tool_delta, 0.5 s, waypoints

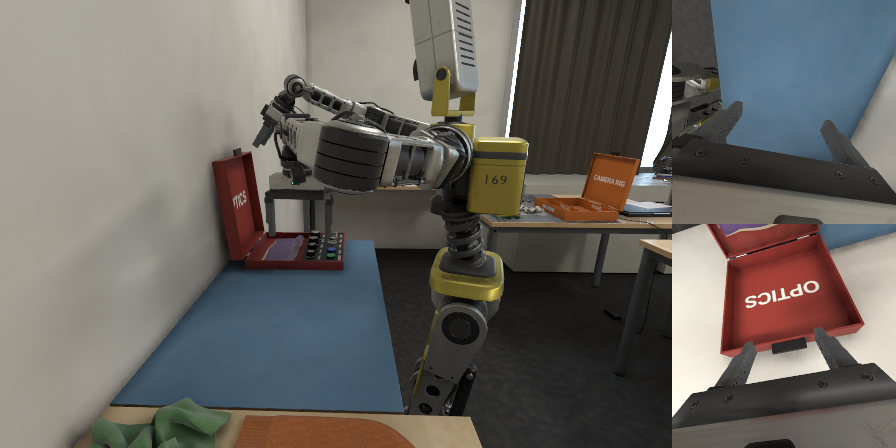R -246 81 1225, -57 82 2, -4 0 -100, 82. L -77 234 748, 0 100 0, -99 0 13, 110. Base. Camera 466, 0 28 96, 100 0 0

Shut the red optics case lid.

R457500506500489500500 L500500500 B500500500
